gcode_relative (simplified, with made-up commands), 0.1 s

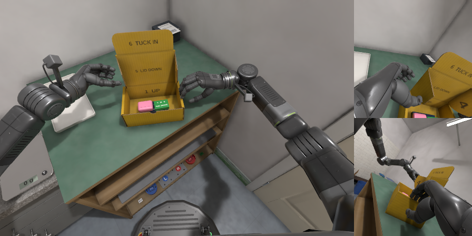R 498 -65 913, -12 72 -68, -2 68 73, 32, tips 15 23 124, 21 70 125, 4 71 125, -13 70 122, -27 72 109. L 535 188 991, 40 -80 -44, -89 -45 1, 55, tips 15 -10 125, 21 -80 125, 4 -80 125, -13 -81 122, -28 -83 109. Base. Head -2 52. Camera 87 -15 1365, 58 -1 -82, -4 -100 -1

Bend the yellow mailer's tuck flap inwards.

T1 G91 G1 X0.0 Y0.0 Z0.0 A0.0 B0.0 C0.0 S17.5
T2 G91 G1 X-4.8 Y7.0 Z1.9 A0.0 B-0.1 C4.5 S52.1
